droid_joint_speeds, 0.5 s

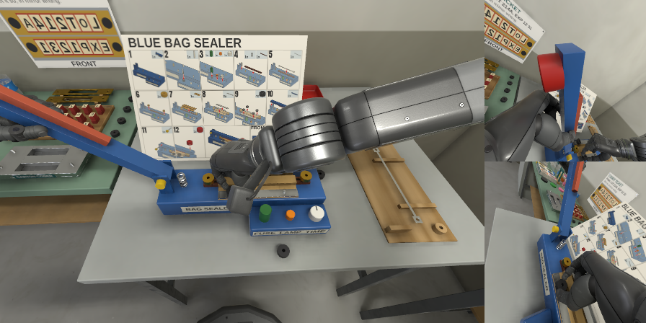R joints 127 33 -109 130 -108 49 -121, 394 -3 86, 0 1 -100, 66 75 1, 10, tips 15 29 124, 16 63 125, 6 45 63, -10 43 56, -22 42 51. L joints 97 97 -83 117 164 -36 11, 432 270 242, -3 -99 -17, -100 3 0, 16, tips 15 -25 124, 15 -66 126, 6 -45 62, -10 -43 55, -22 -41 51. Torso joints 172. Base. Head -4 40. Camera 166 -4 447, 64 -6 -77, -7 -100 1

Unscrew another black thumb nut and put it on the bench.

[0.04, -0.40, 0.12, 0.06, -0.14, 0.90, 1.54, 0.85, 0.000, -0.010, 0.000, 0.000, 0.015, 0.001, 0.000, 0.000, -0.004, 0.000, 0.000, -0.004, 0.000, 0.000, 0.000, 0.00, 0.00, 0.00, 0.00, 0.00, 0.00, 0.01, 0.99, 0.000, 0.000, 0.000, 0.000, 0.000, 0.000, 0.000, 0.000, 0.000, 0.000, 0.000, 0.000, 0.000, 0.000, 0.000, -0.001, 0.000, 0.000, 0.000, 0.00, 0.00]
